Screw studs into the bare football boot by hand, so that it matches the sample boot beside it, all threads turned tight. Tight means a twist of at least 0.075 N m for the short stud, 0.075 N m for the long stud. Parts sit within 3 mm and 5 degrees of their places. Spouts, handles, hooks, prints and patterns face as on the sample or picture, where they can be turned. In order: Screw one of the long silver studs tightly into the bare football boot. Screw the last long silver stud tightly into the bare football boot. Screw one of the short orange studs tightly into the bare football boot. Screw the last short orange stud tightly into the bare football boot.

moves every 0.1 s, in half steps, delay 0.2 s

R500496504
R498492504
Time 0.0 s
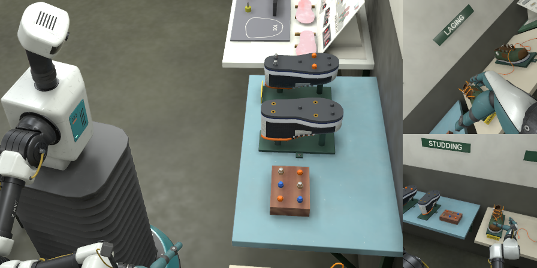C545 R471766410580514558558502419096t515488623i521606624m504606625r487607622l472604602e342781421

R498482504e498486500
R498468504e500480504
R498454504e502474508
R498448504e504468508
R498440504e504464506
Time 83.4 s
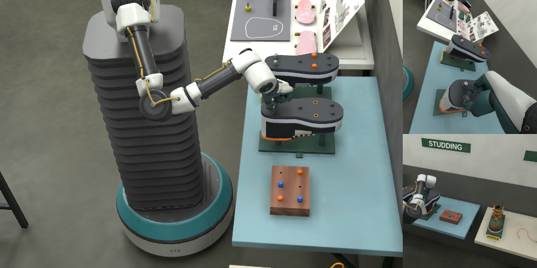C545 R535789565499600500567500574002t515534624i516558626m506544571r490540563l478540556e445758541

R500498503500598500500
R500500503499598499500t501507498i502490497m500500499
R500498503497600500500t501509498i502489497m500500498r500501499l501500499
R499498501499600501500t502510497i502488496r500501498
R500500503500600503500t502512496i502487495l500500499
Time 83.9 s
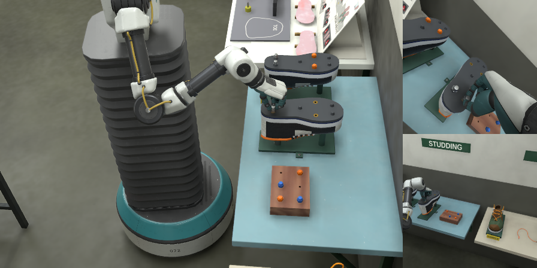C545 R535789565501600501600499495002t515534624i516558625m506544568r490541560l478540555e437771555

R500500503500604503500t502514496i502486495m500501498l500500499
R498500504499606501500t502515495i502485494r500501498l500501498
R498500504497606503500t502516495i502484494m500501498
R498500504498602504500t502517494m500500498r500501498
R498498504500588503500
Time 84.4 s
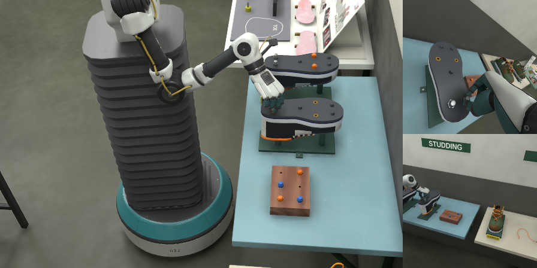C545 R535789565501600501555500417002t515534624i516557625m506545565r490542558l478541552e451783593

R498498504500566503500
R498498504499536501500
R498498504500512500500
hold
hold
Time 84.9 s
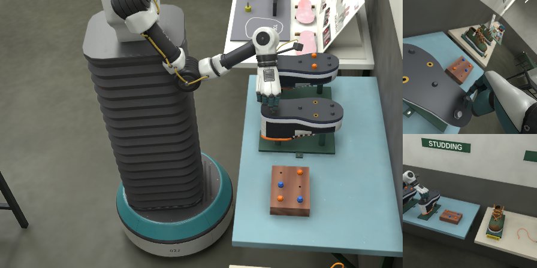C545 R535789565500600500500500400002t515534624i516557625m506545564r490543557l478542552e465778602

R500498503500496500500t502511497i502489496l500500499
R500498503500490500500t500503499i500497499l500500499
R498498504500478500500t500498500i500501500l500500501
R500498503500464500500t500496500i500503500l500500501
R500498503500436500500t500494500i499507500m500500501r500499501
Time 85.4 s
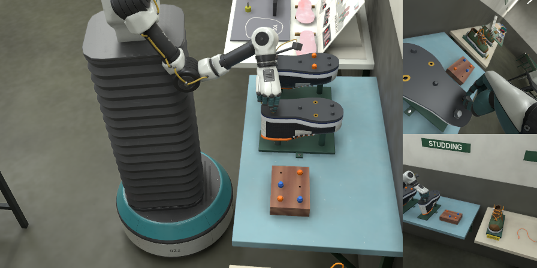C545 R535789565500600500505500400003t515533624i516558626m506545564r490543556l478542551e464778602

R499498501500408500500t500495500i499507499m500500502r500498503l501499503
R497496500500396500500t500498500m500499507r500499503l500499503
R499496501500394500500i500501500m500500505r500499506l501498505
R500496503499396499500m500500502r500499505
R500496503500400497500m500500502r500499505l501499504
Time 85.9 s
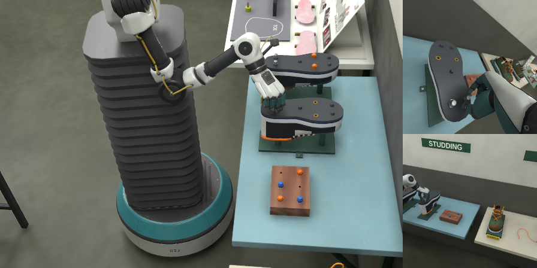C545 R535790565499600500569501428013t515528624i515567625m506544568r490541560l478540555e452783594

R500496503501400499500r500500502l500500502
R500496503501402501500m500500502r500500502
R500496503501400501500m500500502
R501496504503400500500m500500502
R501496504503402500500m500500502
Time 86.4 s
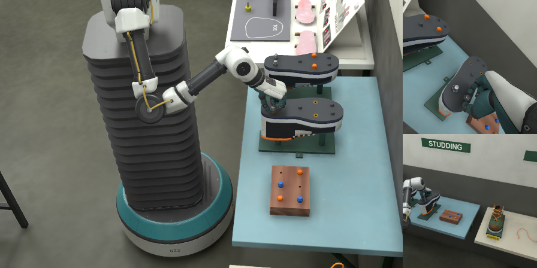C545 R535790565499600499599501512012t515528624i515566626m507544571r490540566l478539559e438773557

R503494503503402500500m500500502
R503496500503400500500
R503496500503396500500
R500494503501410499500
R501494504500448500500
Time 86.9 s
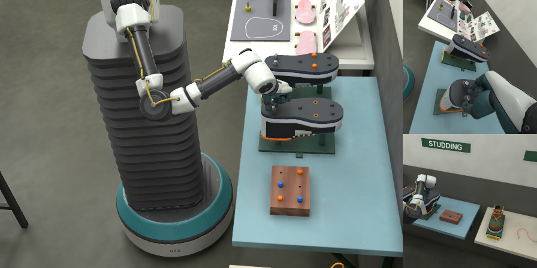C545 R535790565500600500552501586012t515528624i515566626m507543574r490540566l478539559e445758542

R499496501500484500500
hold
hold
R499498501499502501500t500504501i500495500
R500498503499504501500
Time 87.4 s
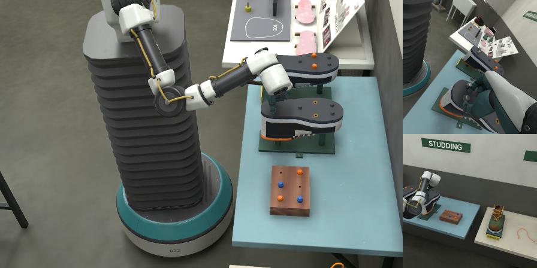C545 R535789565500600500521499598012t515528624i515566626m507544574r490540566l478539559e456760547

R500496503500506500500t500504500i500494500
R499496501500508500500t500506500i501494500
R499496501500512500500t500501500i501494500
R499498501500520500500t501505498i501495498
R499498501500534500500t501508497i501493497m500500498r500500498l500500499
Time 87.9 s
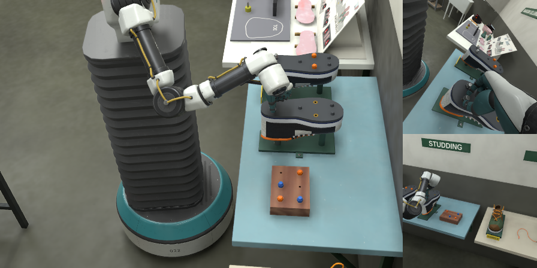C545 R535789565500600500526500596004t515532625i516560626m507544574r490540566l478539559e455759547

R499498501499552499500m500500497r500500497l500500498
R499498501499572499500t501509498i501492498m500500497l501500497
R499498501500588500500i501491498m500500497r500500497
R499498501500596500500l500501498
R499498501500598500500
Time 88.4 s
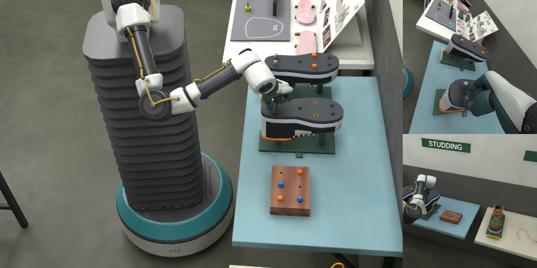C545 R535790565500600500567500574002t514534624i516559626m507544571r490540563l479539557e445758541

R500500503500598500500t502510497i502488496m500500498r499501498l500501499
R500500503499598501500
R500500503499598501500t503512496i502487495m500500497r500501498l500500498
R500500503499600501500t503513496i503486495r500501498l500500498
R499500501499600501500t503515495i503485494m500500498r500501498
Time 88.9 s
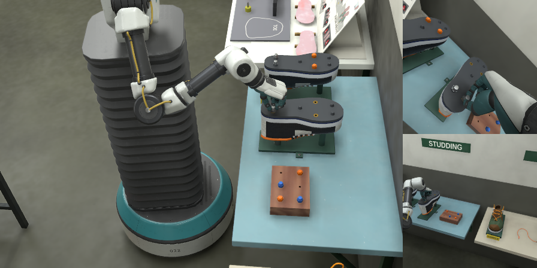C545 R535789565500600501600500495002t514534624i516558626m507544568r490541560l478541555e437771555

R498500504499604501500
R498500504500608503500t503517494i502484493m500501498r500501498l500501499
R498500504500606503500
R500500506500602503500
R500498506500588503500
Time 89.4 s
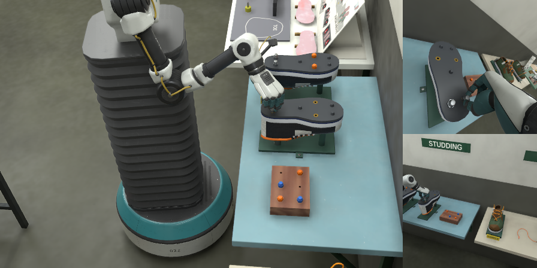C545 R534789564501600501555500416002t514534624i517557625m507545565r490543557l478541552e451783593

R501498504500568503500t504518494i502484494m500500499r500500499l501500499
R501498504500536503500
hold
hold
R500498503501496501500t505516495i502485494
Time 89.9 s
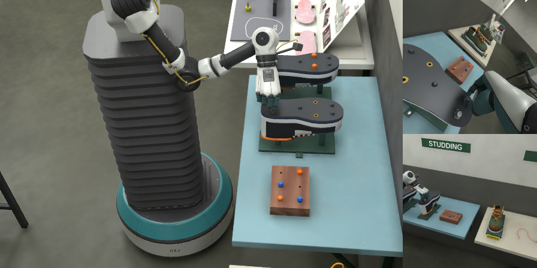C545 R534789565501600500499500400002t514534624i516557625m507545563r490543556l478541551e465778602

R500498503501490501500t502507498i501493498
R500498503500478500500t500499500i500501500
R501498504500462500500t500498500i500503500
R500500503500434500500t500496500i500504500
R499500501500408500500t500494500i499507500m500500502r500498502l500499502
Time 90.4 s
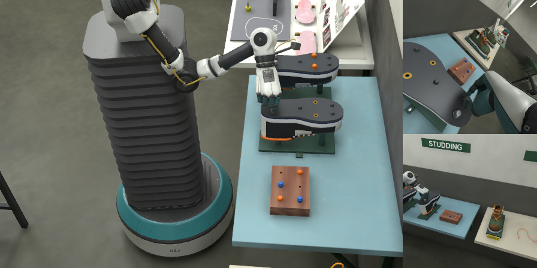C545 R535789565500600500511500401004t514532624i516559626m507545563r490543556l479541551e463779602

R497498503500394500500t501494500i499507500m500501504r500499504l500498505
R500496503500394500500t501498500i499504500m500499504r500499503l500499504
R500496503500396500500i500501500m499498507r500499506
R500496503500400500500t500501500i500499500m499499506l500500502
R498496504501402499500m500500505r500500504
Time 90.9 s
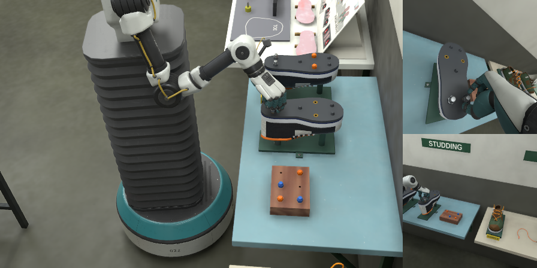C545 R535790565499600500582501443014t515527624i515567626m507544568r490541560l478540555e448783588

R498496504501402499500r500500502l500500502
R498496504503402500500r500500502
R501496504503400500500l501500502
R503496503503400500500
R503496503501400501500
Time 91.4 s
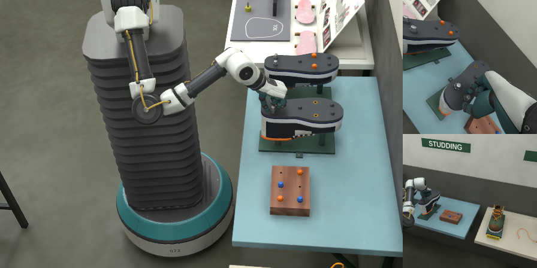C545 R534790565500600499596501529013t515527624i515566626m507544574r490540566l478540558e437767550

R501496501501400501500l500499501
R501496501503396500500
R500494503501410499500
R501494504501448499500
hold
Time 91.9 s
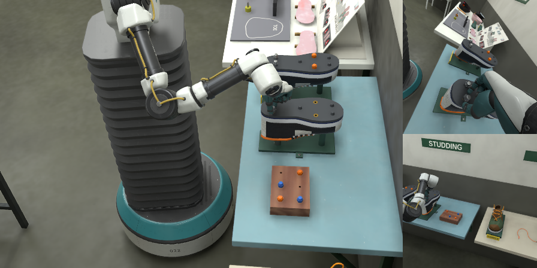C545 R535790565500600500535500594013t515527624i515566626m507544574r490540566l479539560e450759544

hold
hold
hold
hold
R499498501
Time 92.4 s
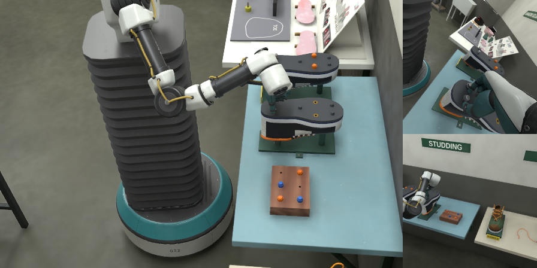C545 R535790565500600500522500598013t515527624i515566626m507544574r490540566l479539560e456760547

hold
R499498501
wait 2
Rt500503500i500496500
R499496501500504500500t500505500i500494500
R497496503500506500500i500494500
R497498503500508500500t500504500i501494500
R500496503500512500500t500504500i501494500
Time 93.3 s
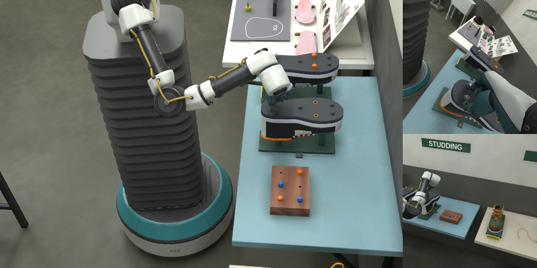C545 R535790565500600500524500597007t515531624i515562626m507544574r490540566l479539560e456760547

R499496501499518501500t501500500i500498499
R499498501499534501500t501506498i501492497r500500499l500500499
R500498500499552499500t501513496i502486495m500500497r500500497l501500497
R500498500499572499500t501517494i503482493
R497498500500588500500m500500497r500500497l501501497
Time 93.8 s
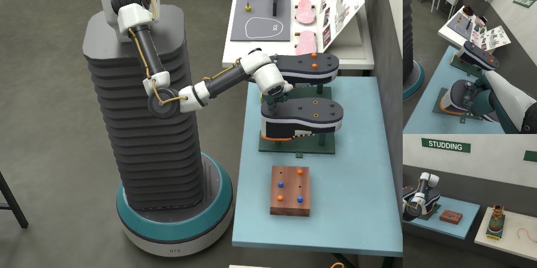C545 R535790565499600500543500590003t515533624i516558626m507544574r490540566l478539559e452759544

R499498501500596500500i503482493m500500497r500500497
R499498501499598499500t502515495m500500497r500500497l500500498
R499498501499598499500m500500497r500500497l500500498
R499498501500598500500m500500497r500500497l500500498
R500498500499598501500
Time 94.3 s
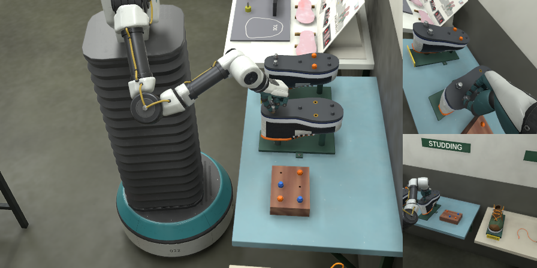C545 R535790565500600500595500531001t515535624i516558626m507544568r490540561l479539555e437762544

R499498501499598501500m500500497r500501498l500501498
R499498501499600501500
R499500501499604501500
R499500501497608503500m500501498r499501499l500501499
R497498503498608504500
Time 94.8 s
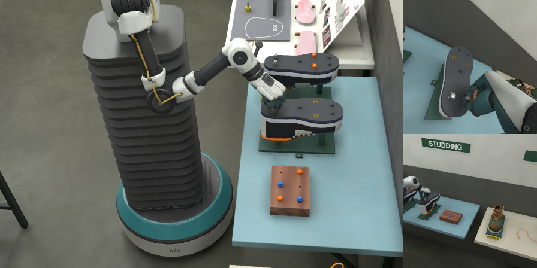C545 R535790565501600501583500444002t515534624i516557626m507544564r491541558l479541552e444782579

R497498503500602503500
R497498503499588501500r500501499
R497498503499566501500
R498498504499536501500
hold
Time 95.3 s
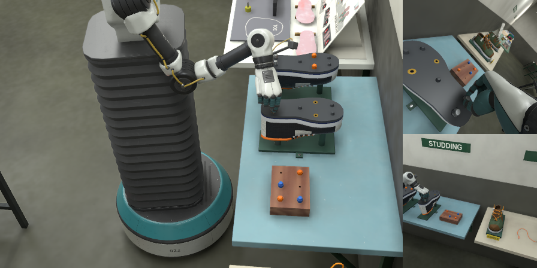C545 R535790565501600500509500400002t515534624i516557625m507545563r490542556l478541551e461780601

R499498501
hold
R497498503500498500500t501511497i502489496
R497498503500494500500t500503499i500497499
R499498501500488500500t500499500i500502500
R499498501500476500500t500496500i500503500
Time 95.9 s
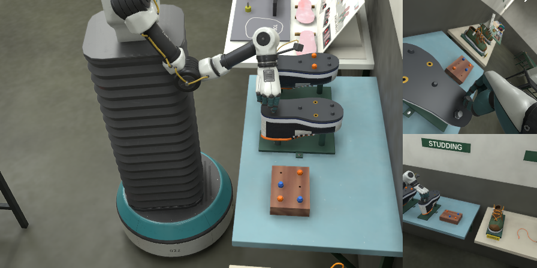C545 R535790565500600500500500400002t515534624i516557626m507545563r490542556l478541551e465778602

R499498501500458500500t500494500i499507500m500500501r500500501l500500501
R499498501500430500500t500494500i499507500m500498504r500500503
R499496501500406500500t500498500m500497506r500499503l501498505
R499496501501394499500i500501500m499500505r500498506l500499503
R499496501501392499500m499500503r500499505l501498504
